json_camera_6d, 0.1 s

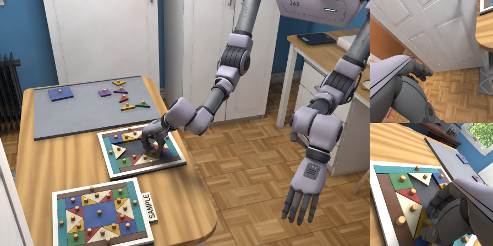R -110 96 1377, -2 82 57, -83 -34 45, 25, tips 14 27 124, 22 67 125, 5 66 125, -11 40 65, -27 38 58. L 309 224 1086, -1 83 56, 54 -47 70, 96, tips 15 12 123, 26 -105 124, 5 -106 125, -16 -106 122, -40 -102 103. Base. Camera 894, 1 -83 -56
{"right": {"position": [-0.110, 0.096, 1.377], "rotation": [-0.565, 0.459, -0.686, -0.825, -0.335, 0.455], "gripper": 0.025, "thumb": [0.014, 0.027, 0.124], "index": [0.022, 0.067, 0.125], "middle": [0.005, 0.066, 0.125], "ring": [-0.011, 0.040, 0.065], "little": [-0.027, 0.038, 0.058]}, "left": {"position": [0.309, 0.224, 1.086], "rotation": [-0.843, -0.312, 0.438, 0.537, -0.467, 0.703], "gripper": 0.096, "thumb": [0.015, 0.012, 0.123], "index": [0.026, -0.105, 0.124], "middle": [0.005, -0.106, 0.125], "ring": [-0.016, -0.106, 0.122], "little": [-0.040, -0.102, 0.103]}, "base": [0.000, 0.000, 0.000]}

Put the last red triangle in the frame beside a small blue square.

{"right": {"position": [-0.111, 0.083, 1.370], "rotation": [-0.565, 0.459, -0.686, -0.825, -0.336, 0.455], "gripper": 0.024, "thumb": [0.014, 0.027, 0.124], "index": [0.022, 0.066, 0.125], "middle": [0.005, 0.065, 0.125], "ring": [-0.011, 0.040, 0.065], "little": [-0.027, 0.038, 0.059]}, "left": {"position": [0.309, 0.224, 1.086], "rotation": [-0.843, -0.311, 0.438, 0.537, -0.467, 0.703], "gripper": 0.096, "thumb": [0.015, 0.012, 0.123], "index": [0.026, -0.105, 0.124], "middle": [0.005, -0.106, 0.125], "ring": [-0.016, -0.106, 0.122], "little": [-0.040, -0.102, 0.103]}, "base": [0.000, 0.000, 0.000]}
